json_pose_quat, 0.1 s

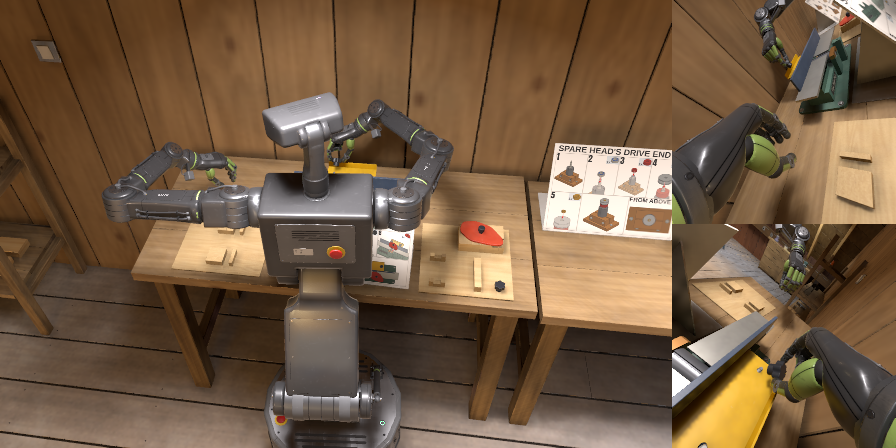R 526 -13 167, -11 23 -97, -11 96 24, 16, tips 16 26 124, 15 68 125, 6 45 63, -10 43 56, -22 42 51. L 402 352 168, 13 -23 -97, -48 84 -26, 24, tips 15 -27 124, 21 -66 126, 5 -66 125, -13 -67 121, -27 -68 110. Base. Camera -1079 -141 1501, 69 6 -72, 5 -100 -3
{"right": {"position": [0.526, -0.013, 0.167], "rotation": [0.049, 0.063, -0.990, -0.120], "gripper": 0.016, "thumb": [0.016, 0.026, 0.124], "index": [0.015, 0.068, 0.125], "middle": [0.006, 0.045, 0.063], "ring": [-0.010, 0.043, 0.056], "little": [-0.022, 0.042, 0.051]}, "left": {"position": [0.402, 0.352, 0.168], "rotation": [0.033, -0.255, 0.958, -0.127], "gripper": 0.024, "thumb": [0.015, -0.027, 0.124], "index": [0.021, -0.066, 0.126], "middle": [0.005, -0.066, 0.125], "ring": [-0.013, -0.067, 0.121], "little": [-0.027, -0.068, 0.110]}, "base": [0.000, 0.000, 0.000]}

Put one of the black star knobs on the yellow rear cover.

{"right": {"position": [0.521, -0.023, 0.170], "rotation": [-0.039, 0.060, -0.992, -0.105], "gripper": 0.000, "thumb": [0.016, 0.033, 0.123], "index": [0.016, 0.061, 0.124], "middle": [0.007, 0.045, 0.063], "ring": [-0.011, 0.043, 0.056], "little": [-0.021, 0.041, 0.051]}, "left": {"middle": [0.004, -0.066, 0.125], "ring": [-0.013, -0.066, 0.121], "little": [-0.027, -0.069, 0.110]}}
